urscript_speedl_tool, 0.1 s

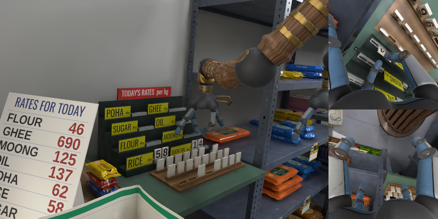R 604 256 928, 0 100 0, -98 0 -19, 195, tips 0 -110 179, 109 0 179, 0 109 179, -109 0 179. L 185 320 1124, -1 100 1, 63 2 -78, 16, tips 0 18 179, 145 0 159, 0 -17 178, -143 0 160. Base. Camera 436, 1 20 98, 100 -7 0

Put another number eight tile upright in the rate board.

speedl(in_tool([0.000, 0.000, 0.000, 0.00, 0.00, 0.00]), a=5) # right
rq_move(0) # right
set_thumb([0.000, 0.000, 0.000]) # right
set_index([0.000, 0.000, 0.000]) # right
set_middle([0.000, 0.000, 0.000]) # right
set_ring([0.000, 0.000, 0.000]) # right
speedl(in_tool([-0.071, 0.037, -0.111, -0.01, -0.01, 0.96]), a=5) # left
rq_move(234) # left
set_thumb([0.000, 0.000, 0.000]) # left
set_index([0.000, 0.000, 0.000]) # left
set_middle([0.000, 0.000, 0.000]) # left
set_ring([0.000, 0.000, 0.000]) # left
set_base([0.000, 0.000, 0.00])
